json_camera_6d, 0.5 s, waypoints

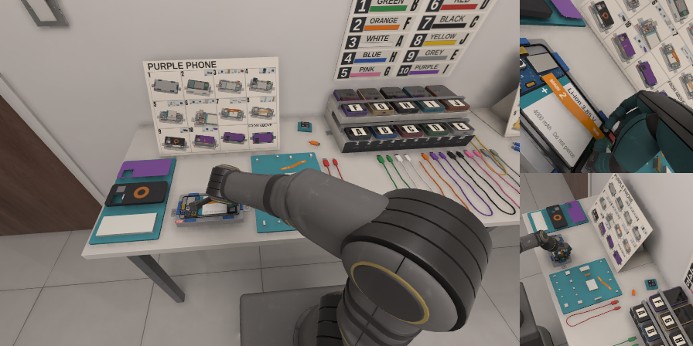R -84 73 645, 6 67 74, -17 -73 67, 9, tips 14 24 90, 15 54 92, 6 36 61. Base. Head -5 48. Camera 556, 0 -67 -74
{"arm": {"position": [-0.084, 0.073, 0.645], "rotation": [-0.984, 0.163, -0.066, -0.165, -0.726, 0.668], "gripper": 0.009, "thumb": [0.014, 0.024, 0.090], "index": [0.015, 0.054, 0.092], "middle": [0.006, 0.036, 0.061]}, "base": [0.000, 0.000, 0.000], "head": [-0.086, 0.838]}

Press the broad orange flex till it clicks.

{"arm": {"position": [-0.077, 0.065, 0.638], "rotation": [-0.984, 0.163, -0.066, -0.165, -0.726, 0.668], "gripper": 0.009, "thumb": [0.014, 0.024, 0.090], "index": [0.015, 0.055, 0.092], "middle": [0.006, 0.037, 0.061]}, "base": [0.000, 0.000, 0.000], "head": [-0.088, 0.837]}
